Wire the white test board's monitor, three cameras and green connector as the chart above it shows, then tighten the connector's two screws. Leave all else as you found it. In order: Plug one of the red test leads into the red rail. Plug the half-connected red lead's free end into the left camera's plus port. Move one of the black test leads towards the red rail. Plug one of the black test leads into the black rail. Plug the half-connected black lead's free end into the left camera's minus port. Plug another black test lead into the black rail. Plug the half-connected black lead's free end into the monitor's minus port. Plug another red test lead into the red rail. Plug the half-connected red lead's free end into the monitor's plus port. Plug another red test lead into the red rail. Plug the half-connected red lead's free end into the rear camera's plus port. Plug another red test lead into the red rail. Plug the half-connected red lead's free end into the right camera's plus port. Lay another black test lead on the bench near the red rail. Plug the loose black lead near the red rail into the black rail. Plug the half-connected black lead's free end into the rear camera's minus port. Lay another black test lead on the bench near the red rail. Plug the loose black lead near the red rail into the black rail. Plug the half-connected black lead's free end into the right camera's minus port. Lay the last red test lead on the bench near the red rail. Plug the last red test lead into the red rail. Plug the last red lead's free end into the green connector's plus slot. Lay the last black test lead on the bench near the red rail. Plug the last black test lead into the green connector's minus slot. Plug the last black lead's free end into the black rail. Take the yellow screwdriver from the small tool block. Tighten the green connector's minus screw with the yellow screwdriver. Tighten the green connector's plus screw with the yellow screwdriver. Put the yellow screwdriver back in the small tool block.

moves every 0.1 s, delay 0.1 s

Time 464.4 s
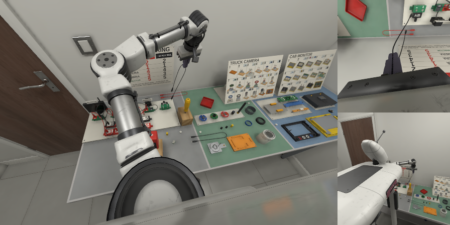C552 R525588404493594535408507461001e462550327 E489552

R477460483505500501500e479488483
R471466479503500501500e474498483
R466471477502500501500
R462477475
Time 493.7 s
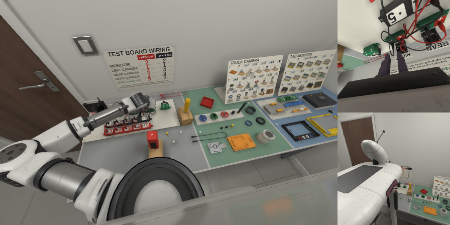C552 R471637375503579561400500505019e412578271 E489552

R524469518496498500500e513476537
R538488529494496500500e521484557
R544497535494496500500e530492565
R545498534494496500500e534496561
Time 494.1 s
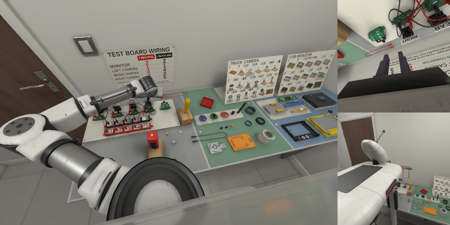C552 R483627383501583556400500502026e416568285 E489552

R545496533494495500500e538496557
R545497534493495500500e543497554
R544501535493496500500e546499549
R544503534494496500500e548503544
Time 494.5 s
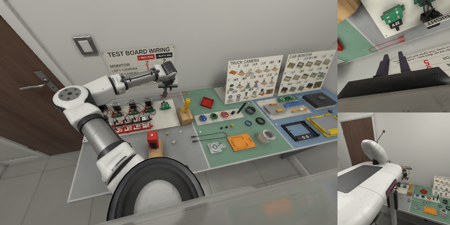C552 R505626400497589546400500494026e438567315 E489552

R544505533494495500500e551506540
R545507534494495500500e555506536
R544508534495496500500e558508532
R543509534495496500500e561511527
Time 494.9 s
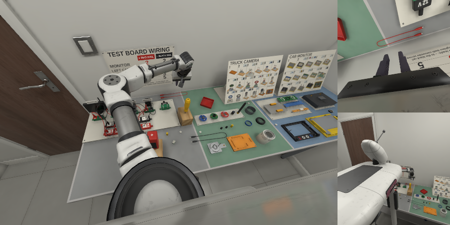C552 R523628413495593537401500488026e456569329 E489552

R541515532494495499500e564514522
R536522528494495499500e562515515
R521533517496497499500
R506540506
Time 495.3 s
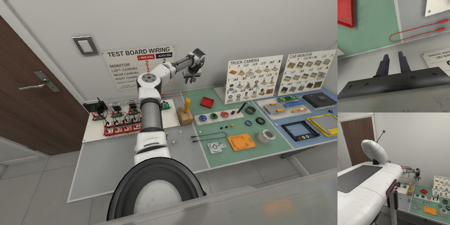C552 R540635426494596528402500481026e484574339 E489552

R498536501500499500500
R498526500
R500514500
hold
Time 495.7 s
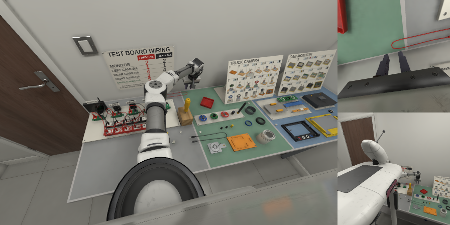C552 R540649426494596527402500480026e489583339 E489552

hold
hold
R500508503
R500516507
